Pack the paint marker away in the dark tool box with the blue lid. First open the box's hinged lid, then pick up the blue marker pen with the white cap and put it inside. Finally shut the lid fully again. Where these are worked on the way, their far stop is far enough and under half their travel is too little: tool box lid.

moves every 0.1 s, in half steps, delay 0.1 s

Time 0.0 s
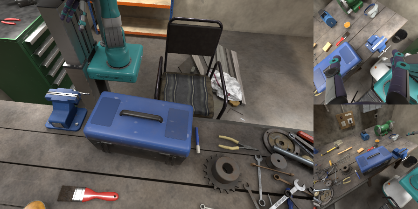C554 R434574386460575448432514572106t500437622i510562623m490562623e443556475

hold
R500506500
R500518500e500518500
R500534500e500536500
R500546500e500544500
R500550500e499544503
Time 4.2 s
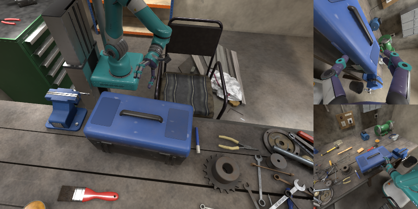C554 R492626370469540414453415478076t500454622i510545623m490545623e459569444

R516542501506476526500
R510544493505476524500
R504546485505476524500
R499540478504480522500
R497534475504484518500
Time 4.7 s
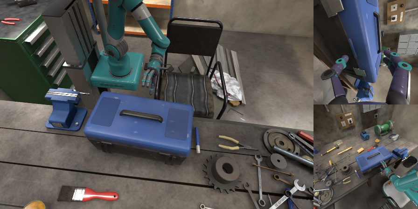C554 R496638369479537410482408466076t500454622i510545623m490545623e465571441

R496520482503490512500
R498508492
R501502497500498500500
hold
hold
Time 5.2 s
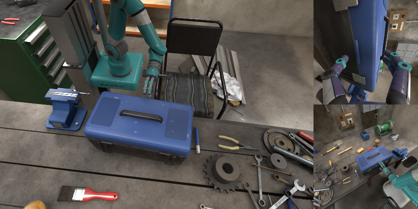C554 R496643365484537409493407463076t500454622i510545623m490545623e467572438

hold
R498506486t500507500i500495500m500495500
R495512471
R495510469i500495500m500495500
R496506478t500502500i500495500m500495500
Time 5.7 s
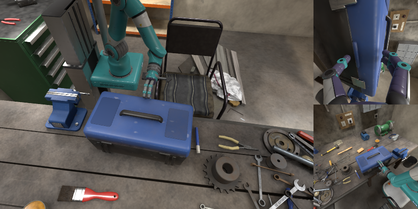C554 R495644360483538409493407463066t500460622i510540623m490540623e469572435

R498502486i500495500m500495500
R498500492i500495500m500495500
Rt500502500i500495500m500495500
Rt500503500i500499500m500499500
Rt500504500
Rt500505500
hold
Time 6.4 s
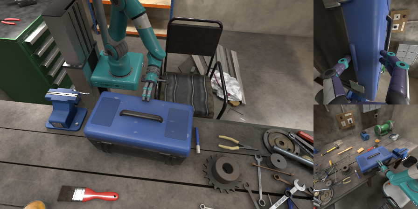C554 R494645359484538409493407463062t500461622i510537623m490537623e469573435

Rt500505500
Rt500506500
hold
R501500497500500500500
R500492500503500501500
R500486500506500499500t500501500i500499500m500499500
R499482498510500498500t500506500i500495500m500495500
R499478498510500498500t500509500i500494500m500494500
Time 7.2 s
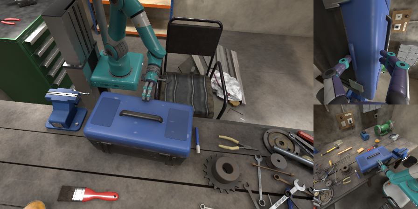C554 R494643358484541410493409459062t500460622i510536623m490536623e467572435

R498476496510500498500t500513500i500494500m500494500
R500476496510500498500t500514499i500495499m500495499
R501486497508500498500t500513498i500493499m500493499
Rt500513498i500491499m500491499
Rt500514498i500490499m500490499
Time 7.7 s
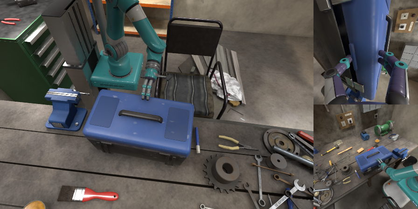C554 R494638358485549414491413452055t500464622i510533623m490533623e462570438

Rt500515498i500489499m500489499
R500496500498500501500t500511499i500492499m500492499
R499480498494500501500t500504500i500497500m500497500
R499460494490500502500t500499500i500501500m500501500
R497442488484498503500t500498500i500503500m500503500
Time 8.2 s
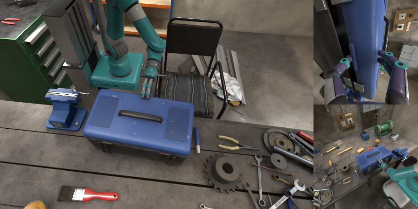C554 R494636357484546413492411455054t500464622i510532623m490532623e462570439

R496430482483496501500t500498500i500504500m500504500
R493422470486492498500
R491422458492490497500
R490430450500492496500t500503500
R491442447505492496500
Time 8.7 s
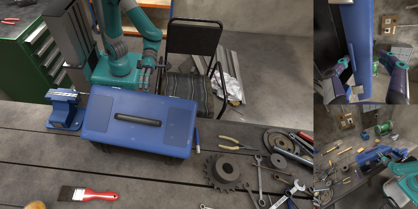C554 R493614348491538408493407463062t500459622i510535623m490535623e454569444

R490456450509492496500t500504500
R490468450511494495500
R492478449509496496500t500504500
R491484447510496498500
R492486449509496496500
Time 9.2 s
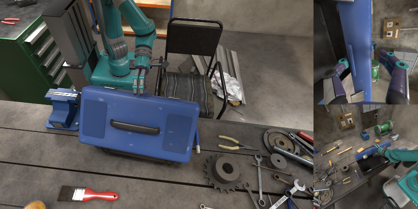C554 R490606334497547412492412454060t500462622i510535623m490535623e456570439

R491490451509496496500
R490494456509496496500
R491496458509496496500
R492498460510496498500
R492498460510496498500t500500501
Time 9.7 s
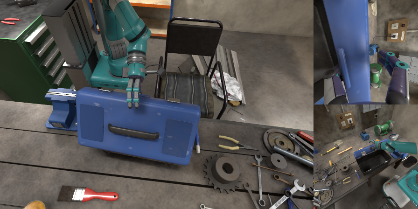C554 R488605323502554416490416446058t500463622i510535623m490535623e458571431

R491500453509496496500
R490506445508494494500t500499501
R488514433506492493500t500499500
R486520423502492495500
R484526419500494496500
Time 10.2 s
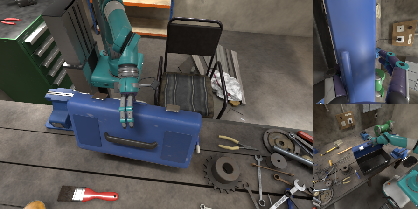C554 R485607308509560420489421439059t500462623i510535623m490535623e460576418

R485528421498496496500i500501500m500501500
R488524431t500501500
R489520443m500501500
R493514457
R496512467
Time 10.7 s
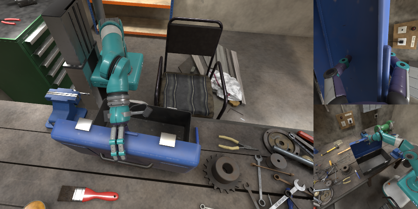C554 R482613289512560421489421439060t500462623i510537623m490537623e460589399

R498510481
hold
hold
R503478505
R505450515
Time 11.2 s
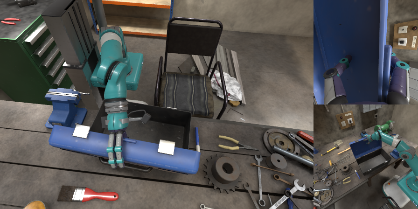C554 R481613286512561421490422438060t500462623i510537623m490537623e461594394

R507432530
R510432544
R512432558501502497500
R515430570501506493500
R519432579499510487500
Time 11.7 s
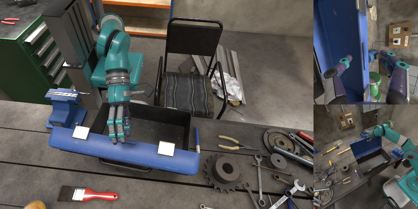C554 R483596298512560421487422439060t500462623i510537623m490537623e461588400

R526434583499512483500
R535440585501512479500
R542448584503512479500
R551460585502510477500
R559470585504510476500
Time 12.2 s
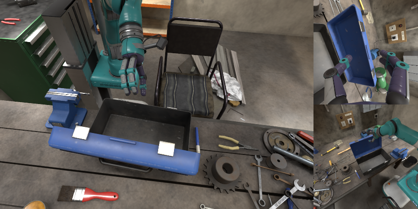C554 R493579320513557419467426442060t500462623i510537623m490537623e461576419

R567484581506510475500
R573496576509510476500
R579510569511508477500
R581522564512510479500
R581536555513512481500
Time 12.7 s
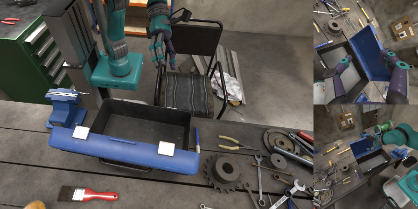C554 R512578341519559421447439441060t500462623i510537623m490537623e463572431

R580546549514514482500
R579556541513516485500
R578566534512518488500
R574574527511520490500
R571580520509524491500
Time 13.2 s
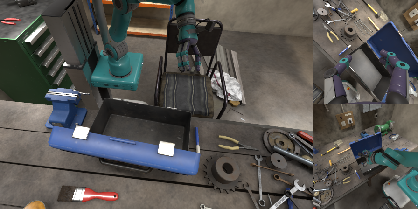C554 R536595354514566426429455446060t500462623i510537623m490537623e475575431

R565586512507526490500
R559592508503528492500
R552596502499528494500
R547598496499530494500
R541600489497530493500
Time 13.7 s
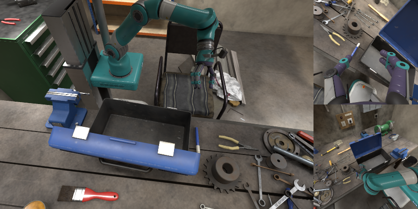C554 R550618356501567426415461464060t500462623i510537623m490537623e489584428

R534604484493530494500
R526606479490530493500
R519604475489528492500
R511600473489528492500
R504594471489526492500
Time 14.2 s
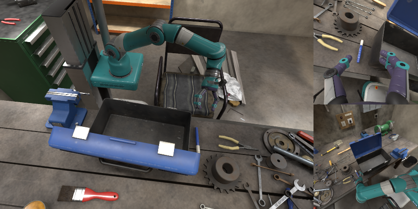C554 R557646350483562423406465493060t500462623i510537623m490537623e506603422

R499576474489520492500
R497556479492514493500
R499532487496508497500
R499516494497504499500
hold
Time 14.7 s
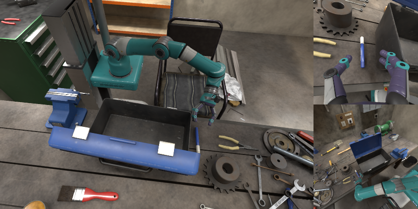C554 R557662345474557422405471510060t500462623i510537623m490537623e513620417

hold
hold
hold
R498522490t500508500i500492500m500491500
R493546481t500511500i500488500m500488500
R491556476t500511500i500488500m500488500
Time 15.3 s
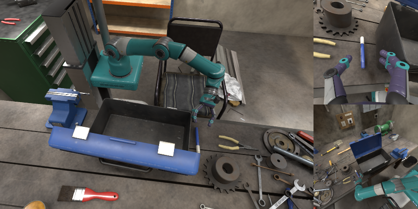C554 R556664344475557422405471510058t500464623i510536623m490536623e513620417

R492552477t500512499i500488500m500488500
R493544481500502500500t500513500i500488500m500488500
R496536486t500513500i500488500m500488500
R498526490t500512500i500488500m500488500
R497516495t500504498i500497499m500497499
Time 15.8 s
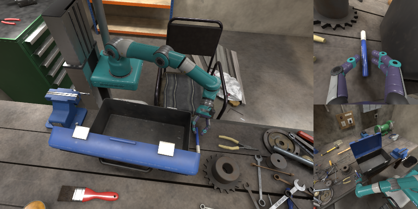C554 R554678338474557422405471511018t500484623i510516623m490516623e513630413

R499508498t500503500i500497500m500497500
Rt500502499i500498499m500498499
R500502500t500506499i500495499m500495499
Rt500508497i500494498m500493498
R500502500t500506498i500496499m500495498
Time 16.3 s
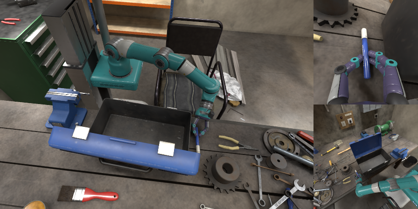C554 R554679338474557422405471511008t500489622i510510622m490512623e513630413

Rm500494498
R500504500m500493498
Rt500505498i500498499m500492497
Rt500506497
Ri500498499
hold
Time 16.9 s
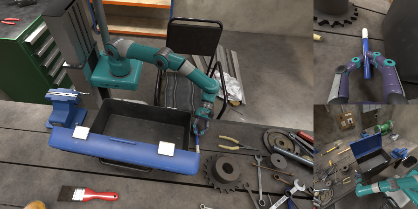C554 R554679338474557422405471510004t500491621i510506621m490513623e513631413

Rt500506498
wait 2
R500496500
R500484500
R500468500t500505498
R500456500m500491497
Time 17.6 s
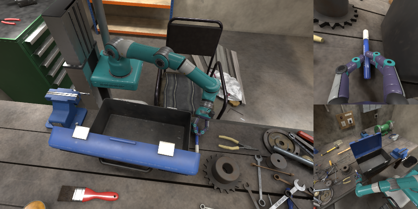C554 R554676338474557422405471511004t500491621i510505621m490513623e513628413

R500446500
R500444500
R500464500
R500488500t500506498
R500498500m500491497
